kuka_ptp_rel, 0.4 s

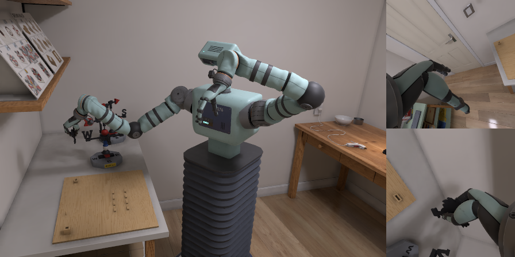R joints 41 35 22 86 38 -132 44, 496 -553 248, -30 -30 -91, 83 -55 -9, 0, tips 14 32 104, 16 44 105, 4 43 105. L joints 117 81 -69 116 130 -109 98, 422 201 500, 0 0 -100, -100 0 0, 81, tips 13 10 103, 18 -89 104, 3 -90 105. Torso joints 298. Base. Camera 1204 761 807, -74 -58 -34, -63 77 4

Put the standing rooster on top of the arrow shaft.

R: PTP_REL {A1 -0.13, A2 4.37, A3 9.17, A4 8.88, A5 5.04, A6 -8.55, A7 -1.37}
R: GRIP(0.3)
